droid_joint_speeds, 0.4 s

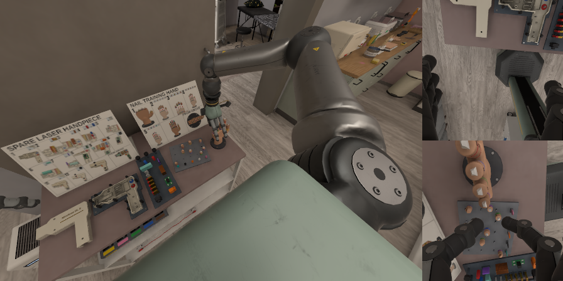R joints 105 51 -119 97 -73 9 -39, 524 -337 197, -4 0 -100, -99 12 4, 21, tips 0 -20 144, 23 94 136, 0 19 146, -23 94 136. L joints -17 134 23 123 -64 34 -123, 427 339 390, 0 0 -100, 0 -100 0, 126, tips 0 76 145, 23 -74 147, 0 -74 147, -23 -74 147. Torso joints 818. Base. Head -35 53. Camera 116 -42 747, 49 -34 -80, -57 -82 0

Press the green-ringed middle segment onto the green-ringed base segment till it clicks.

[-0.40, -0.31, 0.10, 0.00, 0.23, -0.24, 0.72, 0.81, 0.000, 0.000, 0.000, 0.000, 0.012, -0.009, 0.000, 0.002, 0.001, 0.000, 0.012, -0.009, 0.00, 0.00, 0.00, 0.00, 0.00, 0.00, 0.00, 0.00, 0.000, 0.000, 0.000, 0.000, 0.000, 0.000, 0.000, 0.000, 0.000, 0.000, 0.000, 0.000, 0.000, 0.000, 0.000, 0.000, 0.00, 0.00]
